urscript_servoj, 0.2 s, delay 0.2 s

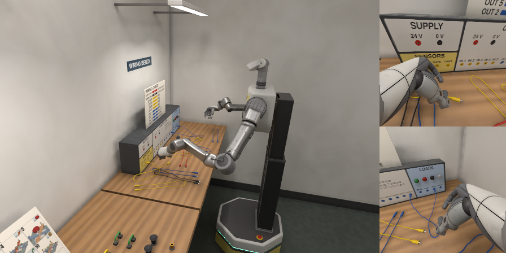R joints -19 57 -3 136 24 -53 89, 482 -398 184, 35 49 -80, 82 -57 0, 12, tips 16 31 122, 18 71 124, 7 47 80, -11 44 71. L joints 18 44 -26 103 44 -49 56, 659 261 91, 6 -58 -81, -99 -15 4, 12, tips 16 -31 122, 18 -71 123, 7 -47 80, -11 -44 71. Torso joints 804. Base. Camera 133 1687 932, 22 -90 -37, -97 -25 2
servoj([-0.3395, 0.9929, -0.0529, 2.3737, 0.4126, -0.9321, 1.5577]) # right
rq_move(225) # right
set_thumb([0.016, 0.031, 0.122]) # right
set_index([0.018, 0.071, 0.124]) # right
set_middle([0.007, 0.047, 0.080]) # right
set_ring([-0.011, 0.044, 0.071]) # right
servoj([0.3146, 0.7596, -0.4624, 1.7949, 0.7658, -0.8523, 0.9820]) # left
rq_move(225) # left
set_thumb([0.016, -0.031, 0.122]) # left
set_index([0.018, -0.071, 0.123]) # left
set_middle([0.007, -0.047, 0.080]) # left
set_ring([-0.011, -0.044, 0.071]) # left
set_torso([0.804])
set_base([0.000, 0.000, 0.0000])

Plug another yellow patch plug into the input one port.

servoj([-0.3406, 0.9931, -0.0520, 2.3746, 0.4126, -0.9322, 1.5579]) # right
rq_move(224) # right
set_thumb([0.016, 0.030, 0.122]) # right
set_middle([0.006, 0.047, 0.080]) # right
servoj([0.4500, 0.8371, -0.5891, 1.5780, 1.3794, -0.7410, 0.3101]) # left
set_middle([0.006, -0.047, 0.080]) # left
set_base([0.000, 0.000, 0.0002])
